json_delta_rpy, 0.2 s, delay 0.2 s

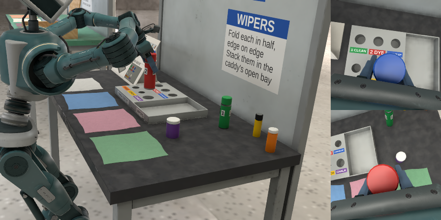R 441 -195 1134, 50 0 -87, 0 -100 0, 45. L 598 170 1062, 50 -5 -87, -10 -99 -1, 45. Base. Camera -146 -1536 1500, 41 84 -35, 91 -42 5

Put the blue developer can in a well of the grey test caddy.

{"right": {"grip": 0.37}, "left": {"position": {"x": 24.8, "y": -2.3, "z": -15.6}, "grip": 0.36}}
